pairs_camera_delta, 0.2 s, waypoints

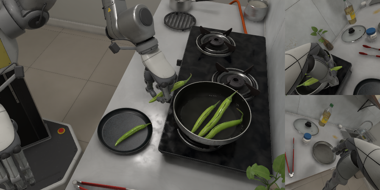R -279 149 616, -1 68 74, 47 65 -59, 104, tips 9 -10 133, 25 112 135, 7 113 135, -11 113 131. L 44 9 808, -2 71 71, -69 -52 50, 0, tips 18 -39 122, 19 -61 123, 7 -48 68, -11 -47 61. Camera 835, 1 -68 -74

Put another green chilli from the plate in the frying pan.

R: position x=+0 y=-1 z=+1 | L: position x=+91 y=+13 z=-9 rotation rx=+0.5 ry=-6.2 rz=-5.7 thumb thumb_x=+1 thumb_y=-11 thumb_z=-4 index index_x=+2 index_y=+9 index_z=-5 middle middle_x=+0 middle_y=+0 middle_z=+0 ring ring_x=+0 ring_y=+0 ring_z=+0
